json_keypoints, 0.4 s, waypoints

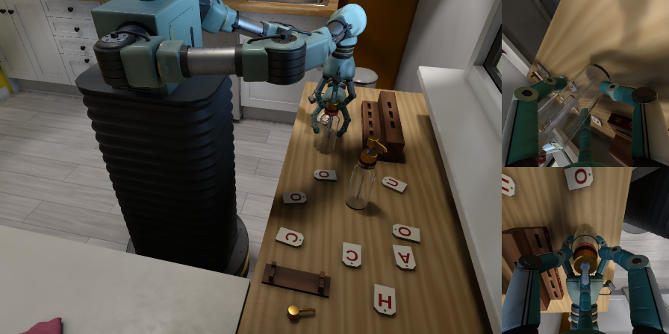R 531 90 178, -1 0 -100, -85 52 0, 47, tips 0 -31 146, 27 16 147, -27 15 146. L 532 107 57, -3 -69 -72, 3 72 -69, 59, tips 0 32 145, 34 -20 146, -35 -20 146. Base. Camera 513 -875 701, -19 74 -64, 97 24 0
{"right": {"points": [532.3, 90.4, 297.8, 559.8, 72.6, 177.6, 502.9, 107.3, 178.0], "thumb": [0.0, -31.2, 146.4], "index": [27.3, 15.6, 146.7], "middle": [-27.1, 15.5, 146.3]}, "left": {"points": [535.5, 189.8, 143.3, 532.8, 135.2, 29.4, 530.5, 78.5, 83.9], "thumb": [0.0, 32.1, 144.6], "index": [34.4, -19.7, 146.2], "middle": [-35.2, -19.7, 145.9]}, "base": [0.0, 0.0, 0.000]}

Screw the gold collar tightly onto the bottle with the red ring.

{"right": {"points": [531.4, 90.7, 297.8, 552.9, 97.5, 177.6, 508.0, 83.5, 178.0], "thumb": [0.0, -20.2, 146.4], "index": [16.3, 9.6, 146.8], "middle": [-17.1, 9.5, 146.3]}, "left": {"points": [535.3, 190.1, 143.4, 532.5, 130.1, 34.8, 530.6, 84.1, 78.9], "thumb": [0.0, 31.3, 144.3], "index": [13.4, -16.7, 140.2], "middle": [-14.1, -15.8, 140.0]}, "base": [0.1, 0.2, 0.000]}
